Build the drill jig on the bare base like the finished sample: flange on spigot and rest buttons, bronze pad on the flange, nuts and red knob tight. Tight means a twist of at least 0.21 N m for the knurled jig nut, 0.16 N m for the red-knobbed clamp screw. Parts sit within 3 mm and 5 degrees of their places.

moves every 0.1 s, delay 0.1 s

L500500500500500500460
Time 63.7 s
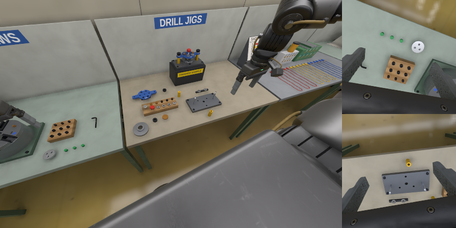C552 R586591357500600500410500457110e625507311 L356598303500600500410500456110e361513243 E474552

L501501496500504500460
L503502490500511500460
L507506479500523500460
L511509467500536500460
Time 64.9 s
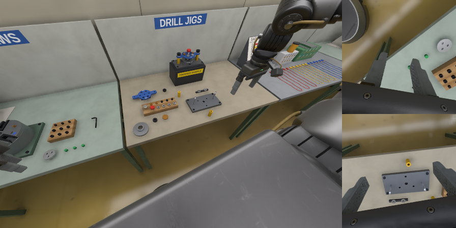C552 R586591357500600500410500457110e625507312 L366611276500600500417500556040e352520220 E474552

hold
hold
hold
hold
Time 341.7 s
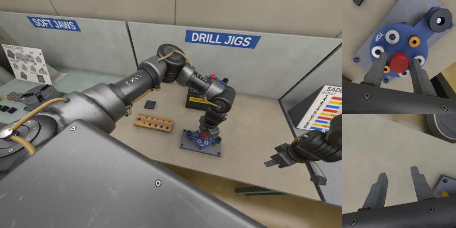C554 R615640281500600500405500468040e649545238 L548653321500600500539500408040e498557344 E528554

L500500500500439500500
L500500500500440501500e501496499
L500500499499439500500e500501500
L500499500500440500500e500498500
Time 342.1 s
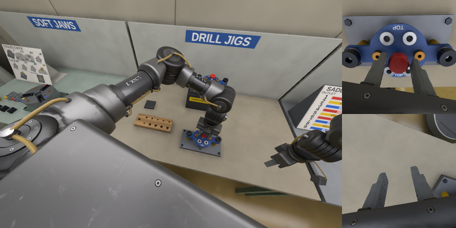C554 R615640281500600500405500468040e649545238 L548653321500600500593500464040e498559344 E528554

L499500500500440500500e500500500
L499500500500440501500e501499499
L500500500499439500500e501498500
L500500499499439500500
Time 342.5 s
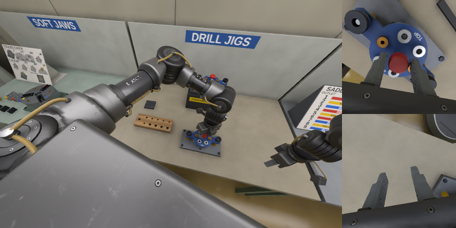C554 R615640281500600500405500468040e649545238 L548653321500600500591500541040e498559344 E528554

L500500500500439500500e500499500
L500499500500439500500
L500500500500440500500e502496499
L499501499499440500500e500500500
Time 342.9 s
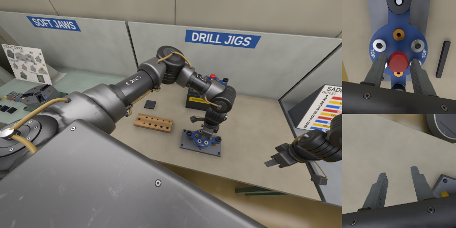C554 R615639281500600500405500468040e649545238 L548652321500600500534500594040e498559344 E528554

L500500500500451500500
L500500500500472500500
L500500500500490500500
hold
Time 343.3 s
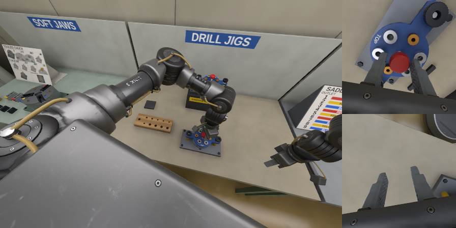C554 R615640281500600500405500468040e649545238 L548653321500600500481500598040e498560344 E528554

hold
L500500500500501500460
hold
hold
hold
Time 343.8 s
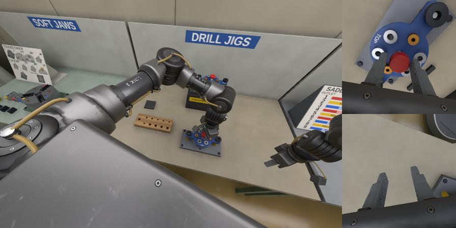C554 R615640281500600500405500468040e649545238 L548653321500600500481500598032e498560344 E528554

L500500500500503500500
L500500500500522500500
L500500500500543500500
L500500500500557500500
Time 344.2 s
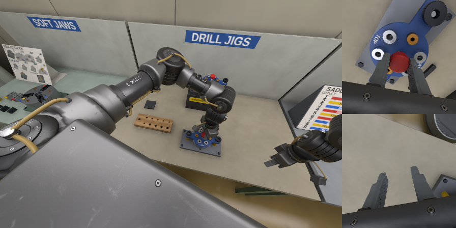C554 R615640281500600500405500468040e649545238 L548653321500600500490500599030e498559344 E528554

L500500500500560500500e507484497
L500500500500560500500
L500500500501561500500
L500500500501561500500
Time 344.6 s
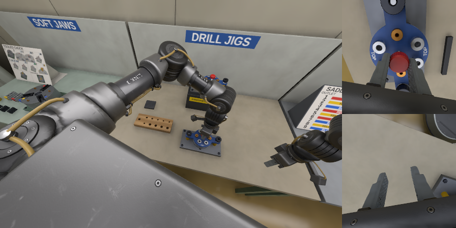C554 R615640281500600500405500468040e649545238 L548653321500600500561500579030e500554343 E528554

L500500501500561500500e507482495
L500500501500561500500
L500500501501560499500
L500500501501561499500
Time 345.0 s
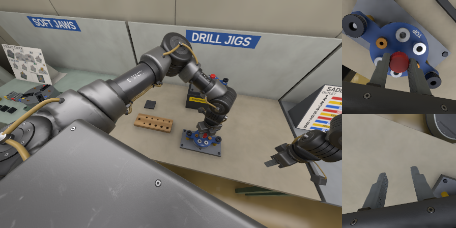C554 R615639281500600500405500468040e649545238 L548653321500600499599500512030e502548342 E528554

L501500501501560499500
L501500501500561499500e504492496
L501500501500561499500e501498499
L501500501500560499500e500500500
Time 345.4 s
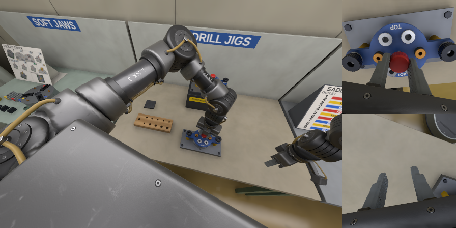C554 R615639281500600500405500468040e649545238 L548653321500600500578500437030e505543340 E528554

L501500500500561499500e499501501
L501500500500561499500e500499500
L501500500500561499500e498502502
L501500500500560499500
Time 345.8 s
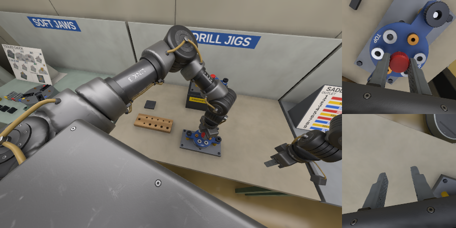C554 R615640281500600500405500468040e649545238 L548653321499600500510500400030e505543339 E528554

L501500500500560499500e498502502
L501500499500560499500
L501500499500561500500e499503501
L501500499500561500500e500501500
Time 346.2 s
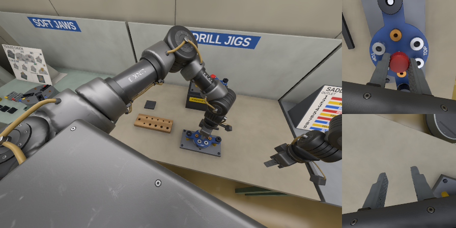C554 R615640281500600500405500468040e649545238 L548653321500600500437500423030e505544339 E528554

L501500499500561499500e498502502
L501500499500561499500
L501500499500557500510
L501500499500539500500
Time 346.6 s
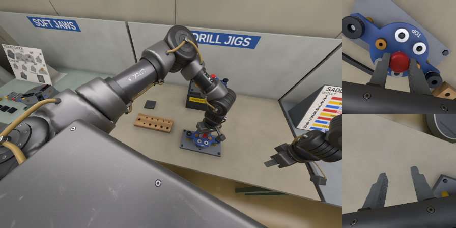C554 R615640281500600500405500468040e649545238 L548654321500600500400500491030e505543339 E528554

hold
hold
L499500500500497500500
L499500500500478500500
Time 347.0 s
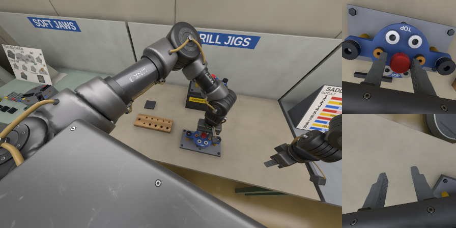C554 R615640281500600500405500468040e649545238 L548654321500600500403500526040e506541338 E528554

L499500500500457500500
L500500500500443500500
L500499501500439500500
L500500500500439500500
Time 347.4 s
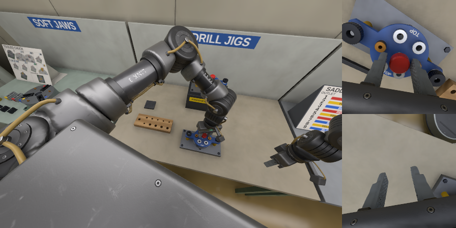C554 R615640281500600500405500468040e649545238 L548654321500600500402500481040e504545340 E528554

L500500500500439500500
L499500500500440500500
L500500500500440500500
L500500500500439500500
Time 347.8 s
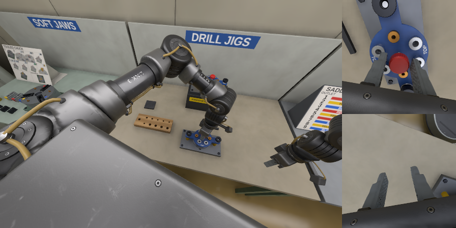C554 R615640281500600500405500468040e649545238 L548654321500600500445500416040e501551342 E528554

L500500500500439500500
L499500500500440500500
L500500500500440500500
L500500500500439500500e498510501
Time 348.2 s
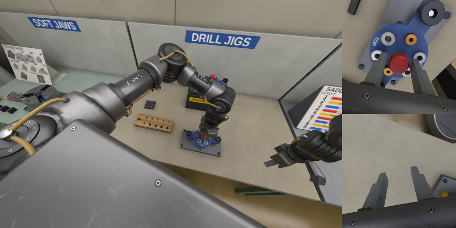C554 R615640281500600500405500468040e649545238 L548653321500600500521500402040e499557344 E528554

L500500500500439500500e500501500
L500500500500439500500
L500500499500440500500e502498499
L499500500500440500500
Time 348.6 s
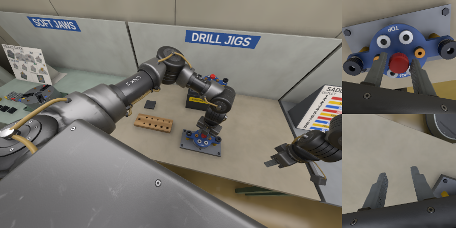C554 R615640281500600500405500468040e649545238 L548653321500600500585500447040e498559344 E528554

L500499501500440500500e501497500
L500500500499439500500e501500500
L500500500499439500500e503496499
L500500499499439500500e500499500
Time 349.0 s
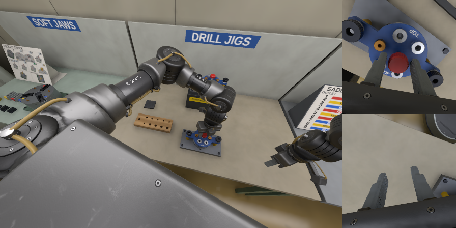C554 R615639281500600500405500468040e649545238 L548653321500600500597500523040e498558344 E528554

L500500500500439500500e499501500
L499500500500439501500e501501499
L499500500500439501500
L500500500500440500500e500499500
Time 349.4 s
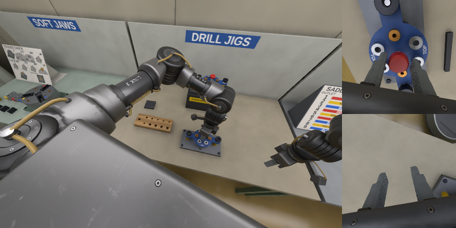C554 R615640281500600500405500468040e649545238 L548653321500600500551500586040e498559344 E528554

L500500499500443500500e500500500
L500499500500462500500
L500499499499482500500
hold
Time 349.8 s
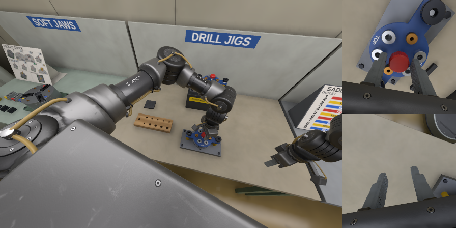C554 R615640281500600500405500468040e649545238 L548653321500600500483500599040e498559344 E528554

L500500500
hold
hold
L499500500
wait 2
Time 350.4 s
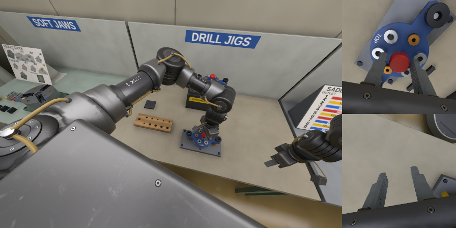C554 R615640281500600500405500468040e649545238 L548653321500600500480500598040e498560344 E528554

hold
L499500500500500500460
hold
hold
hold
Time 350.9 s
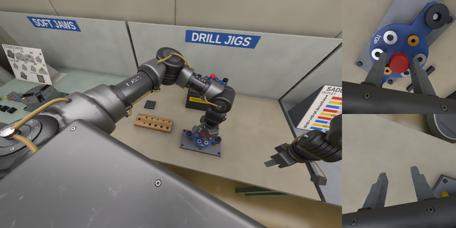C554 R615640281500600500405500468040e649545238 L548653321500600500480500598032e497560345 E528554

L500500500500504500500
L500500500500523500500
L500500500501544500500e504488498
L500500500501559500500
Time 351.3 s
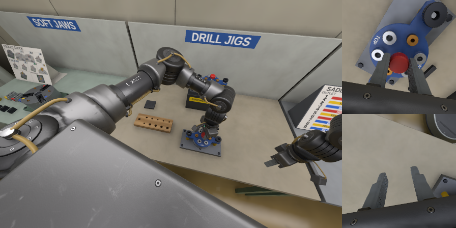C554 R615640281500600500405500468040e649545238 L548653321500600500489500599030e498559344 E528554

L500500500501563500500
L500500500501563500500e507484496
L500500500500563499500
L500500499500563499500e507481495
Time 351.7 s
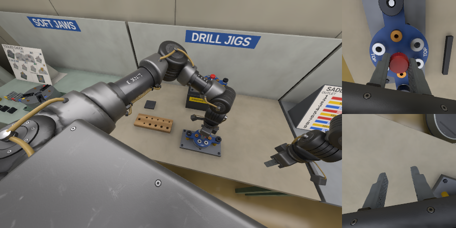C554 R615640281500600500405500468040e649545238 L548653321500600500563500578030e500554343 E528554

L500500499501563499500
L500500499501563499500
L500500499501564499500
L500500499500563500500
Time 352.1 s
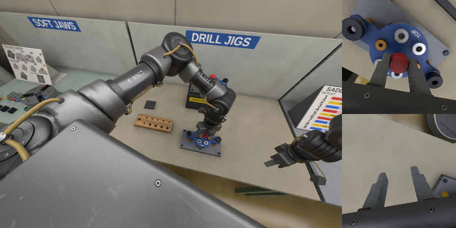C554 R615640281500600500405500468040e649545238 L548654321500600500600500507030e503548341 E528554

L500500499500564500500e504491496
L500500499500563499500e502494498
L500500499500563499500e500498500
L499500499500563500500e499501501
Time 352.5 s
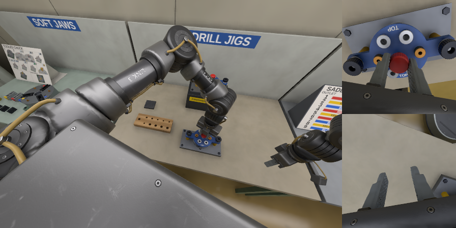C554 R615640281500600500405500468040e649545238 L548653321500600500572500431030e504543339 E528554

L499500499500563500500e499502501
L499500499500563500500e499502501
L499500499500564500500
L499500500500563500500e499502501
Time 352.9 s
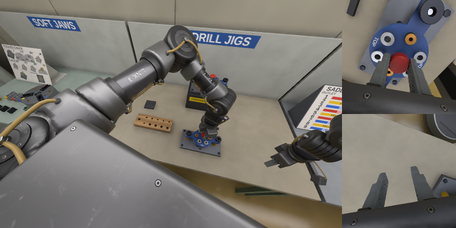C554 R615640281500600500405500468040e649545238 L548653321500600500498500400030e504544339 E528554

L499500500500563500500e499501501
L499500500500563500500e497503503
L499500500500560500500
L500500500500540500500
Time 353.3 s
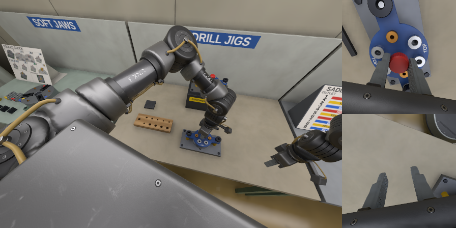C554 R615640281500600500405500468040e649545238 L548653321500600500425500433030e504544339 E528554

L500500500500519500500
hold
hold
hold
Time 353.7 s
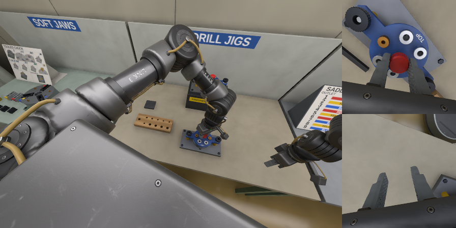C554 R615640281500600500405500468040e649545238 L548654321500600500407500463030e505543339 E528554

L499500500500501500510
hold
hold
hold
L500496500500501499500
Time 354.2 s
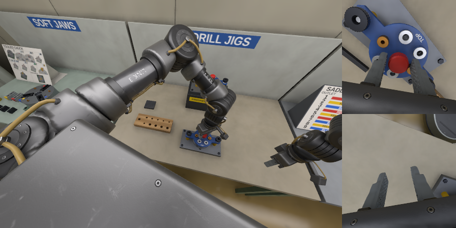C554 R615640281500600500405500468040e649545238 L548654321500600500407500463040e505543339 E528554

L500490500
L498478501
L492466502
L480461504
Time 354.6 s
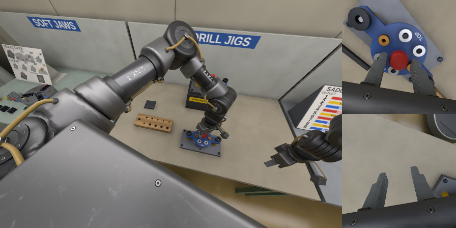C554 R615640281500600500405500468040e649545238 L547650321500600500407500464040e504540339 E528554

L463465508
L451471511
L445475513
L443476513
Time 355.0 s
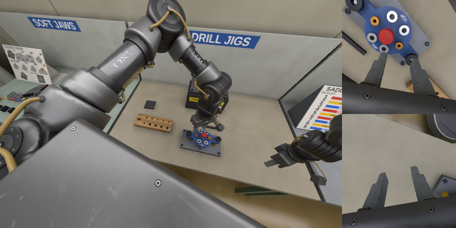C554 R615640281500600500405500468040e649545238 L536637324501600501407501464040e492528345 E528554

L442477513e445475515
L444480512e446479512
L448487511e448488511
L461498509e459505512
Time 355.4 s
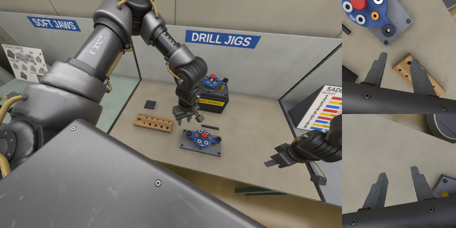C554 R615640281500600500405500468040e649545238 L515628328501600500407501464040e472519351 E528554

L477509506e476516511
L491512503e491517508
Le499509503
L501502500
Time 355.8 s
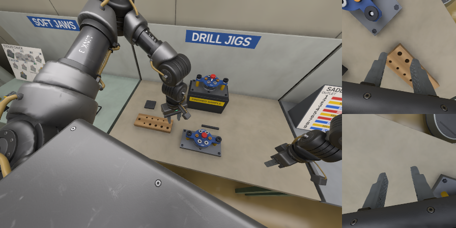C554 R615640281501600500405500468040e649545238 L504629331501600500407501464040e461522355 E528554

hold
hold
L499500500
hold
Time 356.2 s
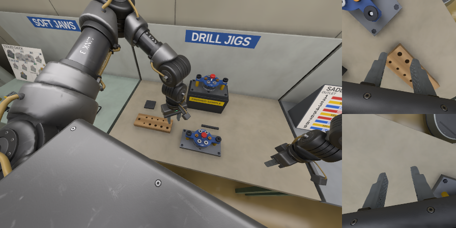C554 R615640281500600500405500468040e649545238 L504629331500600500407500464040e461523355 E528554

hold
hold
hold
hold
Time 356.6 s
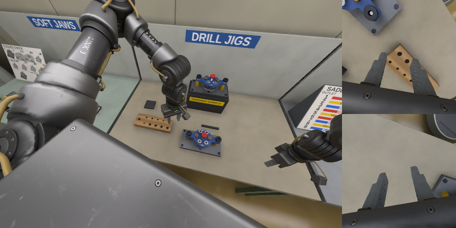C554 R615640281500600500405500468040e649545238 L504629331500600500407500464040e461523355 E528554

hold
hold
hold
hold
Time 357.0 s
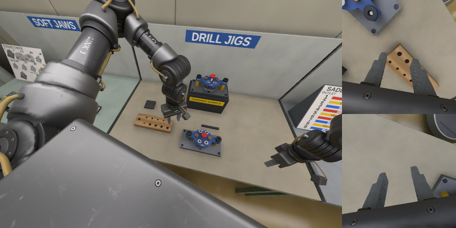C554 R615640281500600500405500468040e649545238 L504629331500600500407500464040e461523355 E528554

hold
hold
hold
hold
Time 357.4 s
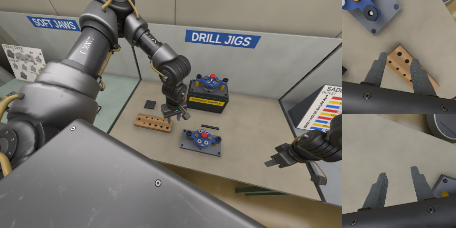C554 R615640281500600500405500468040e649545238 L504629331500600500407500464040e461523355 E528554

done
